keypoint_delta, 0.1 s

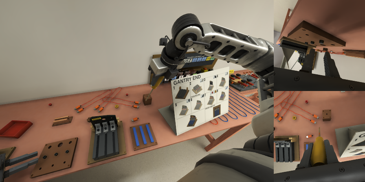R 87 228 333, -15 93 34, 91 0 41, 25. L -450 482 116, 63 50 60, -69 0 72, 24. Base. Camera 537, 0 64 77, 100 0 0

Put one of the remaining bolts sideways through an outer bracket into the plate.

R500500500509500504491500496 L503508503 B500500500
